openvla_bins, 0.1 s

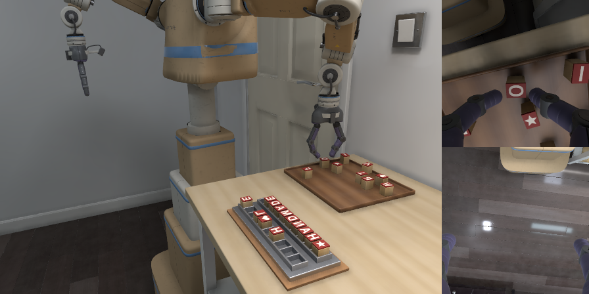R -480 -205 1104, 5 94 33, 42 28 -86, 126, tips 0 -74 146, 0 74 147. L 317 19 950, 4 94 33, 99 -8 10, 29, tips 0 23 146, 0 -22 147. Base. Camera 395, -5 -94 -33

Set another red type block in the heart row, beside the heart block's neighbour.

128 128 128 128 128 128 255 128 128 128 128 128 128 128 132 129 128 128 128 54 128 126 128 128 130 128 128 128 128
